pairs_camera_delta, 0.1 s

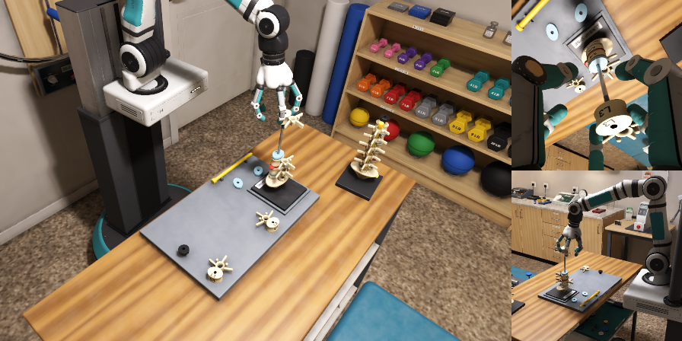R 57 -171 1085, 6 80 60, 77 34 -54, 75, tips 0 -45 147, 43 -14 147, 28 37 147, -28 37 147, -43 -14 147. Base. Camera 921, 8 -73 -68

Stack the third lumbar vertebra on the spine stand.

position x=-1 y=+7 z=+6 rotation rx=+0.0 ry=+0.1 rz=-0.1 grip=-15 thumb thumb_x=+0 thumb_y=+0 thumb_z=+0 index index_x=+0 index_y=+0 index_z=+0 middle middle_x=-13 middle_y=-1 middle_z=-2 ring ring_x=+12 ring_y=-2 ring_z=-2 little little_x=+0 little_y=+0 little_z=+0 | base forward=+0 left=+0 turn_left=+0.0
